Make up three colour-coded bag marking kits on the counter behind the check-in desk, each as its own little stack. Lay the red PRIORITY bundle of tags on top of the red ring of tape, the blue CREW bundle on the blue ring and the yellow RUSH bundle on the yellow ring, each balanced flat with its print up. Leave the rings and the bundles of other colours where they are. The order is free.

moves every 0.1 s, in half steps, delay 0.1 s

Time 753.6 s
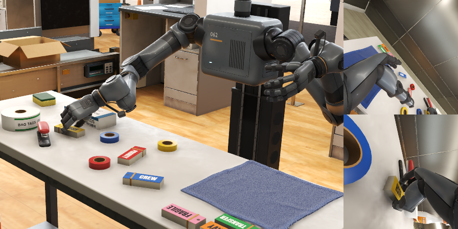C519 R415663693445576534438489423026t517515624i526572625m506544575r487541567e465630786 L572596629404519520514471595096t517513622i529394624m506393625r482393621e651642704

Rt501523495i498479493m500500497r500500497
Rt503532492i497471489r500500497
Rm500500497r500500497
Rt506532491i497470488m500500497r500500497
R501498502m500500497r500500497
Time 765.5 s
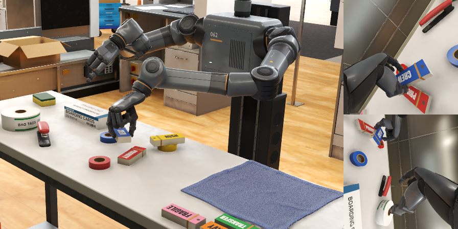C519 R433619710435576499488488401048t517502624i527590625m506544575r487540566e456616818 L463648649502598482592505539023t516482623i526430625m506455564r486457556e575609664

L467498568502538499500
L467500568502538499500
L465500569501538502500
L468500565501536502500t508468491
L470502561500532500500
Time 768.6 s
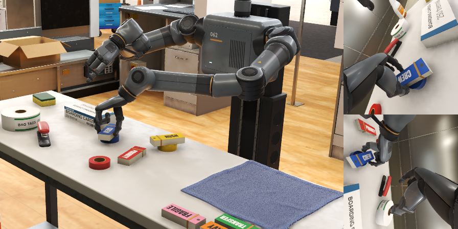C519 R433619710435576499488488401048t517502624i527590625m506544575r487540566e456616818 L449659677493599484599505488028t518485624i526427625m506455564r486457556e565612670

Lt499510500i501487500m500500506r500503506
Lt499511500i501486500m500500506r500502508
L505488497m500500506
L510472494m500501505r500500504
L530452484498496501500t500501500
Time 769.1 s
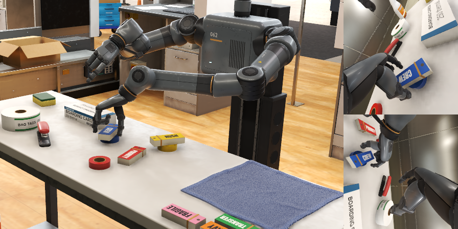C519 R433619710435576499488488401048t517502624i527590625m506544575r487540566e456616818 L450656676493598484599505488048t517498624i527411625m506456573r487460565e566611669

L555436470500492500500m500500502r500500502
R510502489500492500500 L575432458500488500500
R519508474500484500500 L584434454500488500500
R532520449498470501500 L589440451502488499500
R546532426498456504500e499510477 L591444450502488499500e584468473
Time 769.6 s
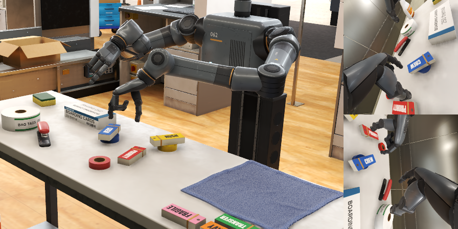C519 R436622704435576491500488401048t517502624i527590625m506544575r487540566e456617816 L469639666494598483600506498048t517498624i527410625m506456575r487460567e585606660

R555542411498450504500 L593446449501486497500
R559546406498448501500 L595448447501486497500
R561548405498448501500 L595452447502486499500
R561550405497450502500 L596454446502486499500
R560550403497452502500 L598458445499486498500
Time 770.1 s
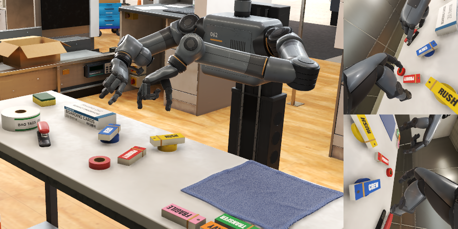C519 R452634679445574462545487411048t517502624i527590625m506544575r487540566e457621804 L494626652496598483599506511048t517498624i527410625m506456575r487460567e609598656

R560550403497454502500 L598464445499488498500
R559548402498454501500 L593474449502488499500e589456517
R559546402498454501500 L584484454502488499500
R556540408497458502500 L563492465
R550534419497462502500 L540498477500496500500
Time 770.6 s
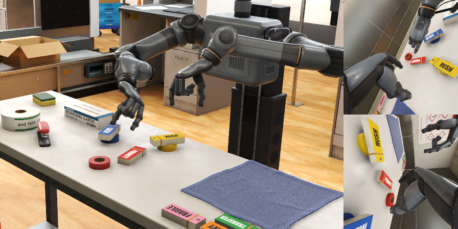C519 R469646652463572441576488437048t517502624i527590625m506544575r487540566e459618783 L517620639498598482598505520048t517498624i527410625m506456575r487460567e630588661

R537524439498472501500 L520502487
R523516462500482500500
R512508481
R503502493500496500500
hold
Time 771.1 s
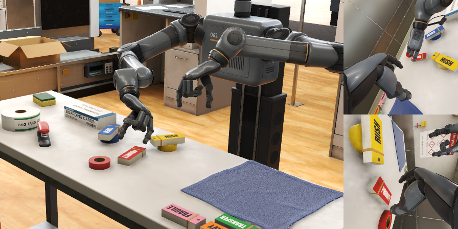C519 R475650642472572436585488449048t517502624i527590625m506544575r487540566e462615773 L519620638498598482598505521048t517498624i527410625m506456575r487460567e633587662

hold
R498518501500502500500t500501500
R497538502t500505500i500496500
R498550501499502498500
R498550501497502499500t500505500i500496500
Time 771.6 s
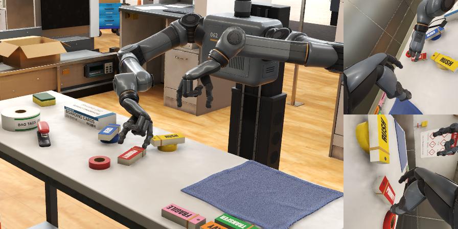C519 R474657643472572436585487448043t517506624i527587625m506544575r487540566e463618773 L519620638498598482598505521048t517498624i527410625m506456575r487460567e633587662

R499542503t500504500i500496500
R500524500t500504500i500496500
R500510500t500503500i500495500
R500504500t500503500i500495500
Rt500503500i500495500
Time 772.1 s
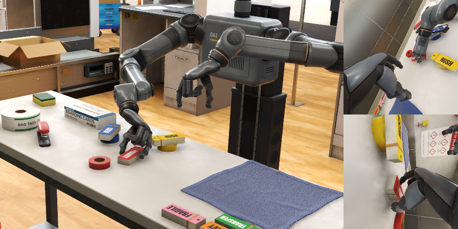C519 R474663643471571436584487448035t517511624i527580625m506544575r487540566e464620773 L519620638498598482598505521048t517498624i527410625m506456575r487460567e633587662

Rt500503500i500495500
Rt500503500i500495500
Rt500503500i500495500
Rt500504500i500494500
Rt500504500i500494500
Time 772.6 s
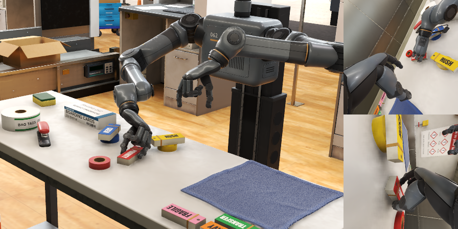C519 R474663643471571436584487448027t517515624i526572625m506544575r487540566e464620773 L519620638498598482598505521048t517498624i527410625m506456575r487460567e633587662

Rt499500500i500499500
Rt500511498i499489497m500500499r500500499
Rt502524496i498478493m500500497r500500497
Rt503532492i497471489
R500496500t504531492m500500497r500500497
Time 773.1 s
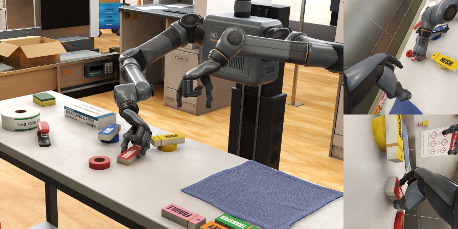C519 R474663643471571436584487448023t515518623i526570625m506544572r487540564e464620773 L519620638498598482598505521048t517498624i527410625m506456575r487460567e633587662

R499482498501502502500t505532491i497469488m500500497r500500497
R495466496t507532491m500500497r500500497
R479448485500510500500m500500497r500500497
R457438470500518500500
R440446457500524500500m500500497r500501497
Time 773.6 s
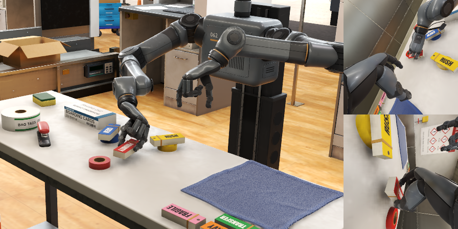C519 R469653639466571438580488442022t513518623i526570625m506544568r487540560e464617770 L519620638498598482598505521048t517498624i527410625m506456575r487460567e633587662

R427464452502528499500 L500500500
R430482452500526500500t508532491m500500497
R437494457498524501500t509532491r500501499
R456502471500518500500
R474504485500510500500m500501499r500501499
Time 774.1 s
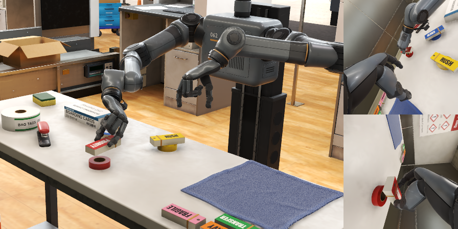C519 R452649628454572448566488426022t515518623i526570625m506544564r487542557e470612758 L519620638498598482598505521048t517498624i527410625m506456575r487460567e633587662

R490502495
hold
R500500500
hold
R500502500
R501512497
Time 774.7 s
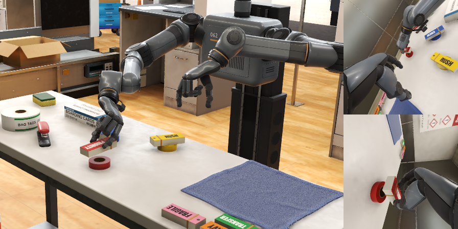C519 R451649627453572448565488425023t516518624i526570625m506545564r486543556e471611757 L519620638498598482598505521048t517498624i527410625m506456575r487460567e633587662

R502522496
R502530496
R501534497
R499526498
R500516500
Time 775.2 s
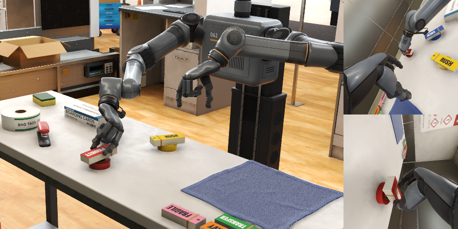C519 R451656626453572448565488425023t516518624i526570625m506545564r486543556e474614755 L519620638498598482598505521048t517498624i527410625m506456575r487460567e633587662

hold
hold
hold
hold
Rt504517497i499484495
Rt500501500i500499500
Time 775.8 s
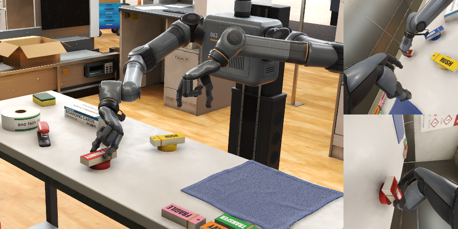C519 R451657626453571448565488425023t516518624i526570625m506545564r486543556e474614755 L519620638498598482598505521048t517498624i527410625m506456575r487460567e633587662

Rt500499500i500501500
R500502500t500499500i500501500
Rt500499500i500501500
Rt500498500i500502500
Rt501493500i501509500m500499504r500499504
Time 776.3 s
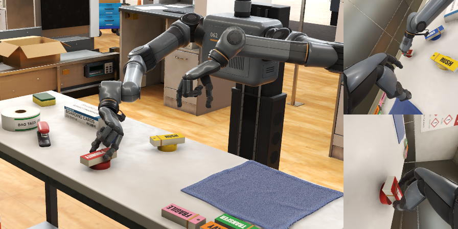C519 R451657626453572448565488425027t515515624i526573625m506545564r486543556e474614755 L519620638498598482598505521048t517498624i527410625m506456575r487460567e633587662

Rt501489500i501514500m500500506r500498506
R502488503t501489500i501515500m500500506r500498507
R503470508i501509500m500500506r500499505e482488513
R506446525m500499505r500500504
R512420549
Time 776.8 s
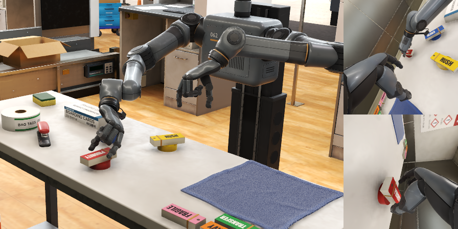C519 R451653627453572448565488425047t516503624i527589625m506544572r487540564e470612758 L519620638498598482598505521048t517498624i527410625m506456575r487460567e633586662

R520408573500502500500m500500502r500500502
R524406587
R528412593500502500500
R529420595
R528434593
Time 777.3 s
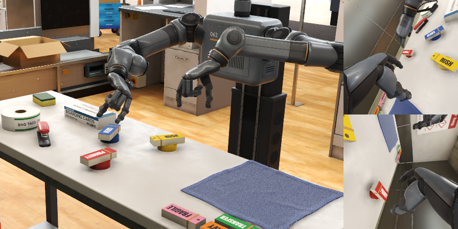C519 R457629648452571448564488424048t516502624i527590625m506544575r487540567e457611780 L519620638498598482598505521048t517498624i527410625m506456575r487460567e633586662

R526450590502502499500
R521472574
R515492550
R507500526
hold
